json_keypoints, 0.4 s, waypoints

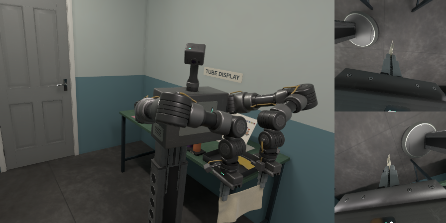R 472 -95 1081, 0 0 -100, -100 0 0, 3. L 470 115 1081, 0 0 -100, 100 1 0, 3. Base. Camera 1014 -664 1636, -84 46 -30, 46 89 7
{"right": {"points": [473.0, -95.3, 1201.4, 483.8, -95.1, 1081.4, 461.1, -95.2, 1081.5]}, "left": {"points": [469.7, 115.1, 1201.3, 481.1, 115.2, 1081.3, 458.4, 115.0, 1081.3]}, "base": [0.0, 0.0, 0.000]}

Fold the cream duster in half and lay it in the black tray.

{"right": {"points": [472.7, -94.0, 1201.5, 484.2, -94.0, 1081.4, 460.1, -94.0, 1081.5]}, "left": {"points": [468.8, 116.3, 1201.1, 481.5, 116.5, 1081.2, 456.4, 116.3, 1081.1]}, "base": [0.4, 0.0, 0.130]}
